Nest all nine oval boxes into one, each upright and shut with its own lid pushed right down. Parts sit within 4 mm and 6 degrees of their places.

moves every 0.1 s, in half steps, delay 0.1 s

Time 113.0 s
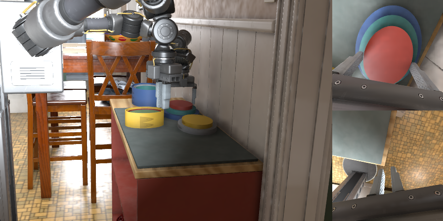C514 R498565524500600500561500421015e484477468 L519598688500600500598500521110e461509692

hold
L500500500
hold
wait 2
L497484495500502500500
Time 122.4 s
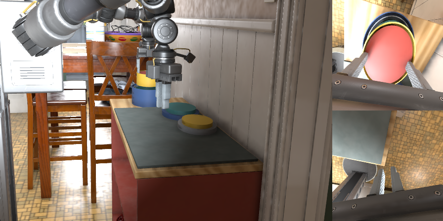C514 R498565524500600500561500421015e484477468 L478573758499600501597500523090e428493723

hold
hold
L498514498
L496534497
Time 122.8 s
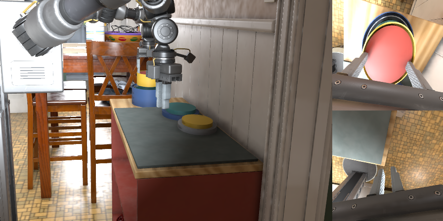C514 R498565524500600500561500421015e484477468 L478573758499600501597500523090e428494723

L496554497
L498564500e497528508
L500568500
L500564500
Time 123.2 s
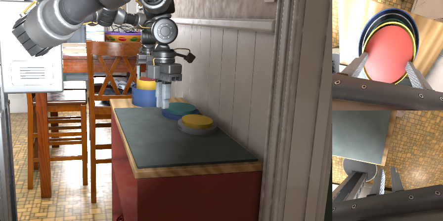C514 R498565524500600500561500421015e484477468 L478585758499600501597500523090e428500724

L500554498
L500540498e501534504
L498522500
L496508499
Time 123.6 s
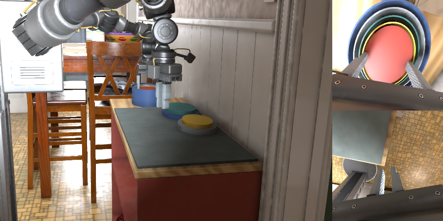C514 R498565524500600500561500421015e484477468 L478595758500600501597500523090e429506725

L500498500
hold
hold
L500498500500500500490
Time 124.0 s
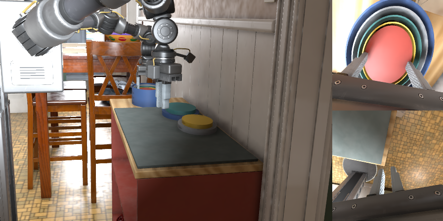C514 R498565524500600500561500421015e484477468 L478596758499600501597500523090e429507725

hold
hold
hold
hold
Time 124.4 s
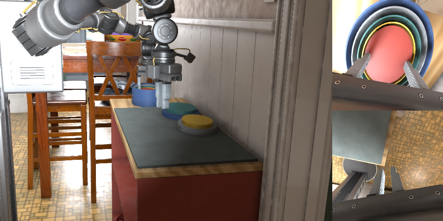C514 R498565524500600500561500421015e484477468 L478596758500600501597500523080e429507725

hold
L498482500
L498462498
L504440486500496500500
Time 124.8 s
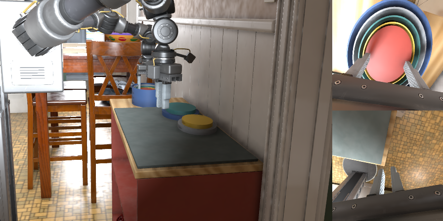C514 R498565524500600500561500421015e484477468 L478594758500600501597500523080e429506725

L513434470500490500460
L527454443500480500460
L536484420500472500460
L544502405498466500460
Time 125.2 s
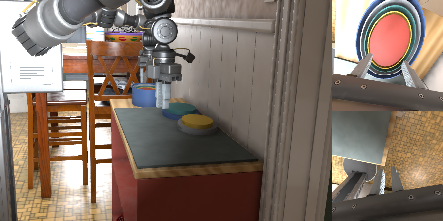C514 R498565524500600500561500421015e484477468 L482583747500600501593500535054e427500724

L545508399498464500469e525492483
L548508394498462500500e534490477
L546506392500462500500e538496473
L548508392500462500500e543498468
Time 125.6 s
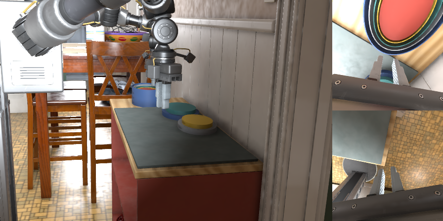C514 R498565524500600500561500421015e484477468 L492585726500600501581500559023e434499720

L546510396498462500500e548496463
L547510398498462500500e551500459
L548512396498462500500e553508455
L548512396500462500500e554500447
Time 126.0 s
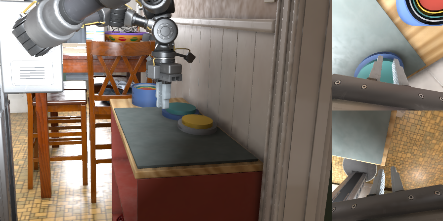C514 R498565524500600500561500421015e484477468 L500587708500600500565500576023e441498714

L546512394500462500500e555506443
L548510394500462500500e556510437
L548512396498462500500e554516435
L548512396498462500500e553508427
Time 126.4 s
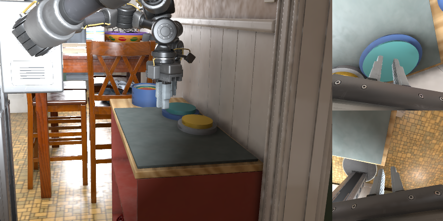C514 R498565524500600500561500421015e484477468 L510589686500600500543500590023e453500703

L545512398500464498500e550504422
L548512396500464498500
L546512394500462500500
L546512396500462500500
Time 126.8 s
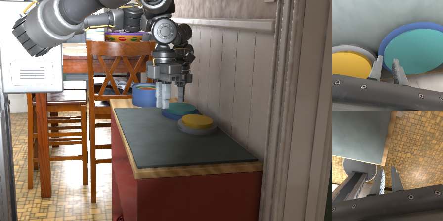C514 R498565524500600500561500421015e484477468 L520592665500600500517500598023e463502686

L548512396500462500500
L547512398500464500500e536518382
L545512399498466498500e524516378
L536508422500472498500
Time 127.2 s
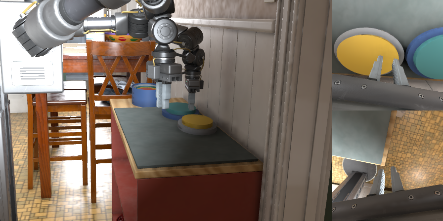C514 R498565524500600500561500421015e484477468 L530595641500600500488500599023e473508657

L524506447500480498500
L512504475
hold
hold
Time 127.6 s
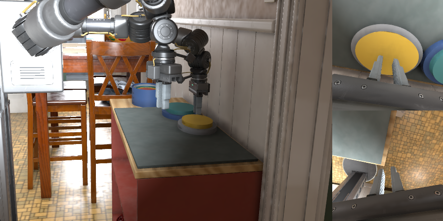C514 R498565524500600500561500421015e484477468 L533596634500600500479500598023e474511647

hold
L500498500500500500500
hold
L500500500
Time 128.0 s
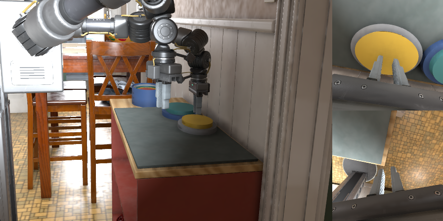C514 R498565524500600500561500421015e484477468 L533595634500600500479500598023e474511647

hold
L500508500
L502524500
L502536500
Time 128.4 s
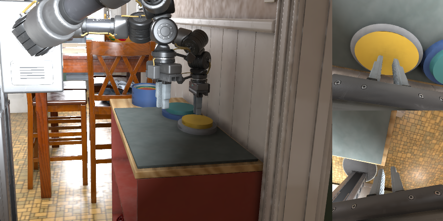C514 R498565524500600500561500421015e484477468 L533598634500600500479500598023e474513646

L500536500
L499526496
L496512489
L492510483
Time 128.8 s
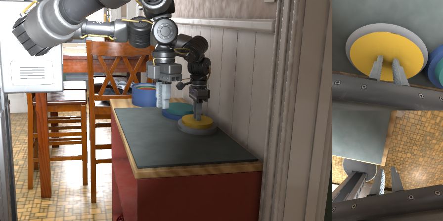C514 R498565524500600500561500421015e484477468 L534602634501600500479500598023e474516645

L491510480
L492504483
L496496489
L499492496
